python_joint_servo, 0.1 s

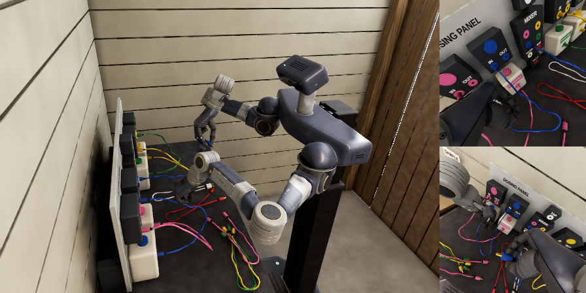R joints 42 102 -46 110 95 -107 71, 383 -106 394, -17 18 -97, 98 9 -16, 8, tips 14 34 124, 24 58 126, 6 57 125, -10 43 56, -22 42 51. L joints 33 91 -82 97 78 -73 56, 495 36 229, -22 -16 -96, -95 25 17, 0, tips 15 -42 124, 24 -50 125, 6 -51 125, -10 -42 61, -21 -40 55. Torso joints 601. Base. Camera 620 962 1014, -22 -83 -51, -97 25 2
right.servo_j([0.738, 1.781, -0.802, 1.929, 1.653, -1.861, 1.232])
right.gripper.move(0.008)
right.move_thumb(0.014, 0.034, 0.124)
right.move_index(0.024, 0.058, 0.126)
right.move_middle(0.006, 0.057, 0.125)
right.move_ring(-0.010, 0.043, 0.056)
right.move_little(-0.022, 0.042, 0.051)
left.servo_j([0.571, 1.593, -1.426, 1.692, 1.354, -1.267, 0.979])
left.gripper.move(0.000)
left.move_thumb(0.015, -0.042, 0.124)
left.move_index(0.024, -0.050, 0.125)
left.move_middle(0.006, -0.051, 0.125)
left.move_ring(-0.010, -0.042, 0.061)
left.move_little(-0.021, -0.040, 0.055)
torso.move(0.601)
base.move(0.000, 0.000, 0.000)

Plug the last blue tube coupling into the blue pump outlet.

right.servo_j([0.661, 1.820, -0.858, 1.839, 1.613, -1.906, 1.366])
right.gripper.move(0.000)
right.move_thumb(0.018, 0.058, 0.116)
right.move_index(0.022, 0.046, 0.121)
right.move_middle(0.006, 0.048, 0.121)
right.move_ring(-0.010, 0.042, 0.056)
right.move_little(-0.021, 0.042, 0.051)
left.servo_j([0.572, 1.593, -1.425, 1.694, 1.355, -1.268, 0.980])
left.gripper.move(0.001)
left.move_thumb(0.015, -0.045, 0.123)
left.move_index(0.023, -0.049, 0.124)
left.move_middle(0.006, -0.049, 0.124)
left.move_ring(-0.011, -0.042, 0.061)
